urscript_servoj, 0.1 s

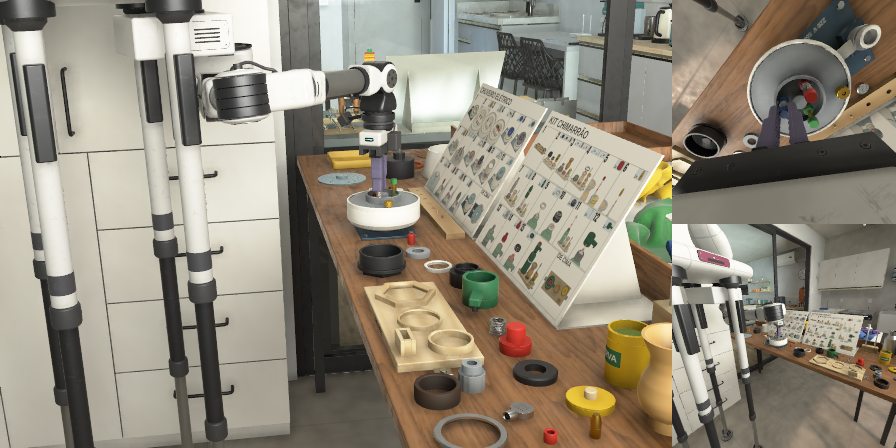R joints 108 97 -86 135 -82 88 75, 499 -215 107, 0 0 -100, 74 67 0, 12. Torso joints 611. Base. Camera -273 -1662 527, 40 87 -29, 90 -43 -3
servoj([1.8837, 1.6935, -1.4961, 2.3617, -1.4303, 1.5367, 1.3162])
rq_move(226)
set_torso([0.611])
set_base([0.000, 0.000, 0.0000])

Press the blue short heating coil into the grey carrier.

servoj([1.8843, 1.6926, -1.4978, 2.3612, -1.4322, 1.5355, 1.3150])
rq_move(203)
